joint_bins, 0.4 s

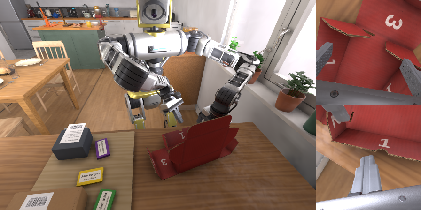R joints 92 -1 -127 130 -149 80 -54, 291 35 74, 56 25 -79, 39 -92 -2, 0. L joints 75 33 -89 98 83 -83 163, 418 101 79, -9 -7 -99, 99 14 -10, 109. Torso joints 412. Base. Camera 738 -285 564, -74 32 -59, 39 92 1

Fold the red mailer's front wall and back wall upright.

111 110 113 105 106 130 132 0 128 128 128 128 128 128 128 255 128 128 128 128
